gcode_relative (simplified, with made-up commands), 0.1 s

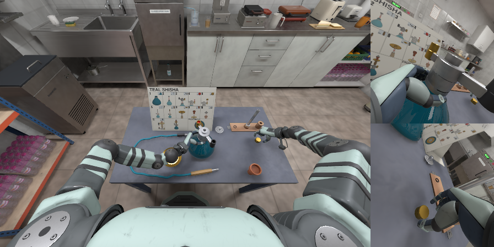R 503 -476 755, 0 0 -100, 73 69 0, 31, tips 12 9 104, 13 69 105, 6 36 63, -8 34 55. L 456 -97 847, 9 -97 -22, -100 -10 0, 50, tips 13 -11 105, 17 -71 105, 3 -77 106, -11 -87 102. Base. Head 0 55. Camera 128 -2 1459, 57 0 -82, 0 -100 0

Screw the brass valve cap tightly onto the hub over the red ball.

T1 G91 G1 X0.2 Y-0.3 Z-6.0 A0.0 B0.0 C0.0 S31.3
T2 G91 G1 X0.0 Y0.0 Z0.0 A0.0 B0.0 C0.0 S35.7
